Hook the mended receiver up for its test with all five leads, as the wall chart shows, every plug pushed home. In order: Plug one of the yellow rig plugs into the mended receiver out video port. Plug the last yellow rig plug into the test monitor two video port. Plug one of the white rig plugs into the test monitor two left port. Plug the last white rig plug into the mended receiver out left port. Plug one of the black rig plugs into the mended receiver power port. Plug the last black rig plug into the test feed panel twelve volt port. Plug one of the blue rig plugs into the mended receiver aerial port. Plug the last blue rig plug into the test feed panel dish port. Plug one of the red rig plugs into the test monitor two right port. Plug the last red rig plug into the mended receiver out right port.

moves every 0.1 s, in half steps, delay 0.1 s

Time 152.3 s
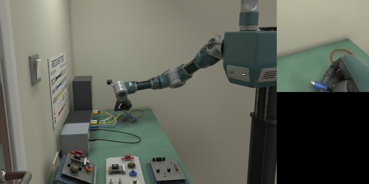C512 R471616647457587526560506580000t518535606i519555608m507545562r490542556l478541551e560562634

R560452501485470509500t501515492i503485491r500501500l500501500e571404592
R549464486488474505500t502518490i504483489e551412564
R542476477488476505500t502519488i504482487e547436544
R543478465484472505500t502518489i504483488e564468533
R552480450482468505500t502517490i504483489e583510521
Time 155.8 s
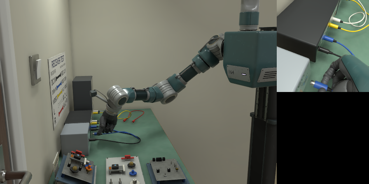C512 R455614539463587467489531594000t518535606i519555608m507546562r490544555l478543550e537575587

Rl500499500
Rt502513493m500500501r500499501l501499501
R502500500
hold
hold
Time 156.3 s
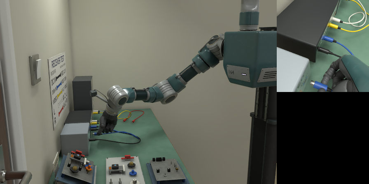C512 R455614539463587467489531594001t518534606i519555608m507546562r490543556l478542550e537575587

hold
R502500498501500492500
R500502498501502484500
R496502496504504480500
R496504496504504480500
R494502496501502486500
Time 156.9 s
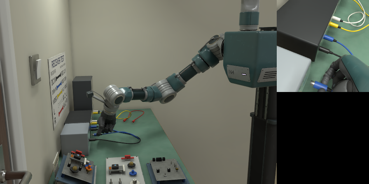C512 R455615539471591469494531595001t518534606i519555608m507546562r490543556l478542550e534572582

R494500498501502492500
R496498500
hold
R502498500500500500500
hold
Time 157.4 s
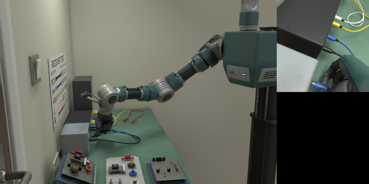C512 R454615539476592470497530595001t518534606i519555608m507546562r490543556l478542550e532571580

hold
R504500498500500504500
R504500498500500506500
R502500500499498508500
hold
R498500498
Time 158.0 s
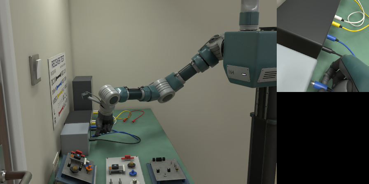C512 R453615539473591469495531595001t518534606i519555608m507546562r490543556l478542550e533572581

R496500498
R494498498
R494498498
R492498497t502515492i503486491m500499501
R490498497t503517490i504484489
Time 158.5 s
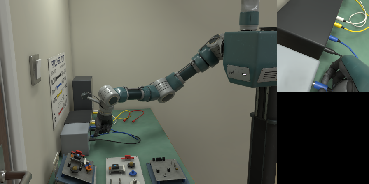C512 R452616539473591469495531595001t518535606i519555608m507546562r490543556l478542550e533571580

R486498497t503520489i504482487
R482498497t504522487i505480485
R480498496t504524484i505478483
R482498497t507526483i506476481
R486498495t508525484
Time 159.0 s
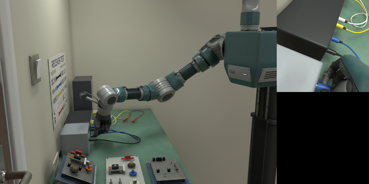C512 R450616539473591469495530595000t512536605i519555607m507545563r490543556l478542551e532570579

hold
hold
hold
R491496487
R491496483
hold
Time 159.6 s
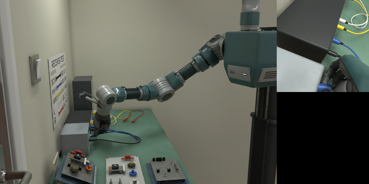C512 R450616539473591470496530595000t511537604i519555607m507545563r490543556l478542551e531570578

R491496483
hold
hold
R495496486
R497496486
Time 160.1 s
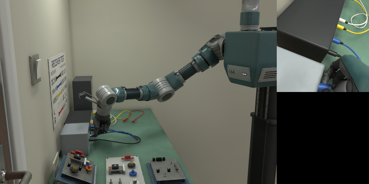C512 R450616539473591470496530595000t511538604i519556607m507545563r490543556l478542551e531570578

hold
hold
R495496484500504502500
R495496484500508502500
R495496484500510500500
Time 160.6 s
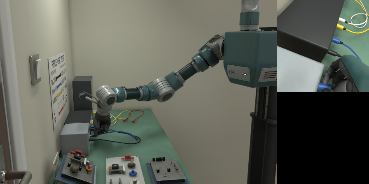C512 R450616539471591470498530595000t511538604i519556607m507545563r490543556l478542551e531570577

R495496486500510500500
R495496488500510502500
R497496488500510502500
hold
hold
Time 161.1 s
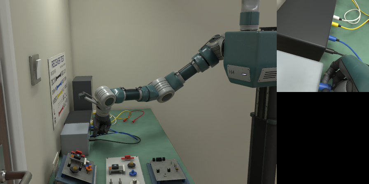C512 R450616538468591474507530595000t512537604i519556607m507545563r490543556l478542551e531570574

hold
R495496492
R493496491
R491494491498496500500
R489494491498494500500e490488499
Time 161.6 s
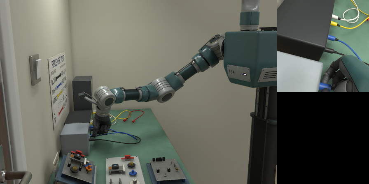C512 R450616538469591473507530595000t512537604i519556607m507545563r490543556l478542551e531569574

R489496491
R489496491500494502500
R487496491
R489496491
R489494491500496500500
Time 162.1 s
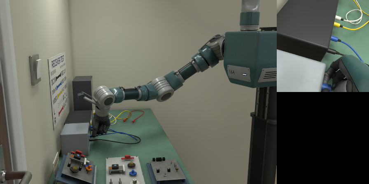C512 R449616538470591472505530595000t512537604i519556607m507545563r490543556l478542551e530569575

hold
hold
R489496491500496502500
R487496493500492502500
R485496493500490502500
hold
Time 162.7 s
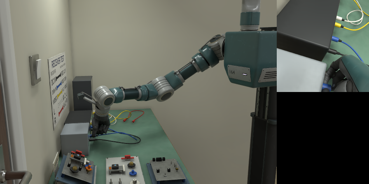C512 R449616538471591472502530595000t512537604i519556607m507545563r490543556l478542551e530569575

R483494493498492500500
R483494493498490500500
hold
R483496493500496502500
hold
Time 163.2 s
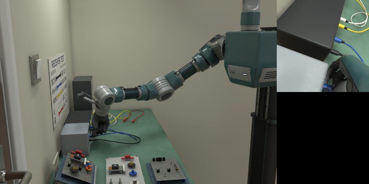C512 R449616538472591470498531595000t512537604i519556608m507545563r490543556l478542551e530568576

hold
hold
hold
R480496494500496502500
R480494494500494502500
R478494494
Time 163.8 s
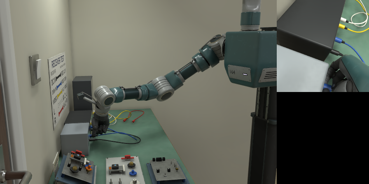C512 R448616538472591470497530595000t511537604i519556608m507545563r490543556l478542551e530568576

hold
hold
hold
R492496495500496500500t505513494i503485492
R502498498t501500500i500499500
R502498500t500499500i500500499
